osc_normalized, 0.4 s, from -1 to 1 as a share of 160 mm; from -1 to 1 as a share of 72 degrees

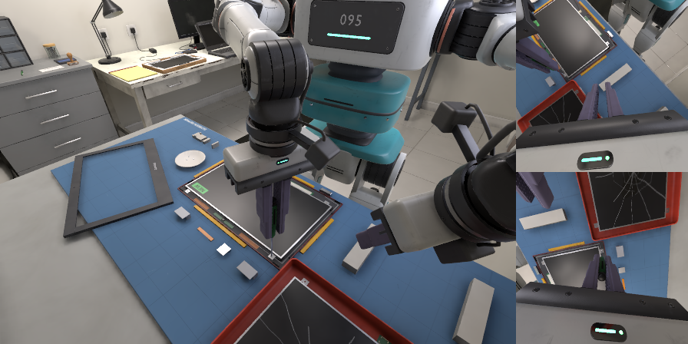R 548 65 98, 1 0 -100, 89 -46 0, 13. L 492 211 119, -30 -40 -87, -80 60 0, 16. Base. Camera 793 226 443, -63 -48 -61, -59 80 -2

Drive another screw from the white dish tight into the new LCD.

[0.006, 0.002, 0.107, 0.000, 0.000, 0.000, 1.00, 0.000, 0.000, 0.000, 0.000, 0.000, 0.000, 0.74, 0.000, 0.000, 0.000]
